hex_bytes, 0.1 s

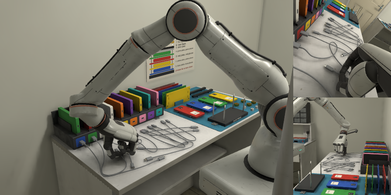R -108 569 918, -4 99 9, 88 -1 47, 0, tips 25 59 155, 27 74 157, 9 61 93, -14 58 84, -30 58 76. Base. Camera 572, -1 34 94, 100 2 0

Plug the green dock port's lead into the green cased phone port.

7AB7CA7F780B7E67EDFFF7F37CB8277F383382880080D7ED8018027EF7FB8057F2800800800
